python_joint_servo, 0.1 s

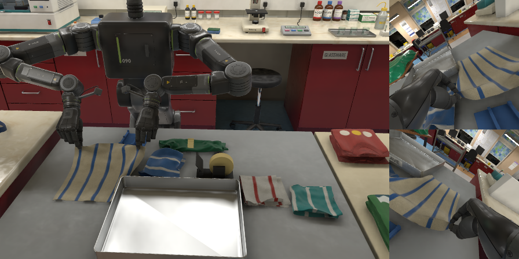R joints 80 58 -102 135 24 -70 96, 408 -169 863, 10 13 -99, 99 -4 10, 0, tips 15 41 124, 17 53 125, 7 45 63, -10 43 56, -22 42 51. L joints 77 37 -97 129 23 -82 102, 416 54 874, 14 -17 -98, -99 0 -14, 0, tips 16 -41 124, 18 -55 125, 6 -45 62, -10 -43 56, -22 -42 51. Torso joints 277. Base. Camera 1400 282 1520, -86 -3 -51, -3 100 0
right.servo_j([1.403, 1.015, -1.786, 2.348, 0.428, -1.217, 1.684])
right.gripper.move(0.000)
right.move_thumb(0.015, 0.041, 0.124)
right.move_index(0.017, 0.053, 0.125)
right.move_middle(0.007, 0.045, 0.063)
right.move_ring(-0.010, 0.043, 0.056)
right.move_little(-0.022, 0.042, 0.051)
left.servo_j([1.349, 0.644, -1.700, 2.259, 0.404, -1.432, 1.789])
left.gripper.move(0.000)
left.move_thumb(0.016, -0.041, 0.124)
left.move_index(0.018, -0.055, 0.125)
left.move_middle(0.006, -0.045, 0.062)
left.move_ring(-0.010, -0.043, 0.056)
left.move_little(-0.022, -0.042, 0.051)
torso.move(0.277)
base.move(0.000, 0.000, 0.000)

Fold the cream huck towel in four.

right.servo_j([1.423, 1.030, -1.775, 2.352, 0.459, -1.207, 1.659])
right.move_thumb(0.017, 0.057, 0.117)
right.move_index(0.019, 0.039, 0.119)
right.move_ring(-0.010, 0.044, 0.055)
left.servo_j([1.362, 0.642, -1.687, 2.264, 0.426, -1.441, 1.782])
left.move_thumb(0.017, -0.056, 0.118)
left.move_index(0.019, -0.040, 0.119)
left.move_ring(-0.011, -0.042, 0.056)
left.move_little(-0.021, -0.041, 0.051)
